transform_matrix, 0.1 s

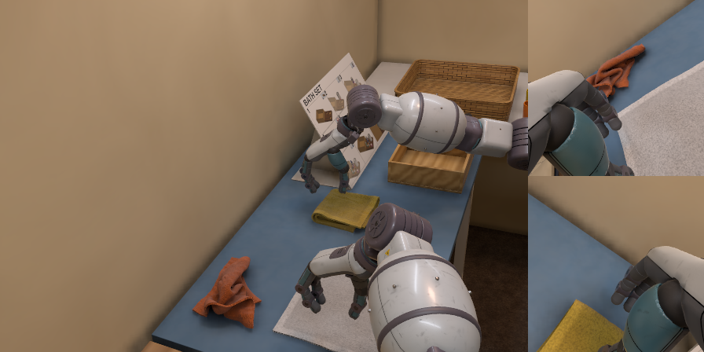R 770 -295 884, -11 0 -99, 99 -1 -11, 60, tips 21 18 153, 30 98 155, 6 98 154. L 606 149 904, 2 0 -100, -100 7 -2, 52, tips 21 -22 153, 30 -94 155, 6 -95 154. Camera 343 943 1693, 38 -77 -50, -91 -40 -8
right matrix: 0.006 0.994 -0.106 0.770 1.000 -0.006 0.004 -0.295 0.003 -0.106 -0.994 0.884; gripper: 0.060; thumb: 0.021 0.018 0.153; index: 0.030 0.098 0.155; middle: 0.006 0.098 0.154
left matrix: -0.070 -0.997 0.022 0.606 -0.998 0.070 0.003 0.149 -0.005 -0.022 -1.000 0.904; gripper: 0.052; thumb: 0.021 -0.022 0.153; index: 0.030 -0.094 0.155; middle: 0.006 -0.095 0.154

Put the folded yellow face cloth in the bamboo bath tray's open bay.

right matrix: -0.020 0.994 -0.106 0.768 1.000 0.020 0.001 -0.295 0.003 -0.106 -0.994 0.884; gripper: 0.064; thumb: 0.021 0.015 0.153; index: 0.030 0.101 0.155; middle: 0.006 0.102 0.154
left matrix: -0.070 -0.997 0.022 0.606 -0.998 0.070 0.004 0.149 -0.005 -0.022 -1.000 0.904; middle: 0.006 -0.094 0.154
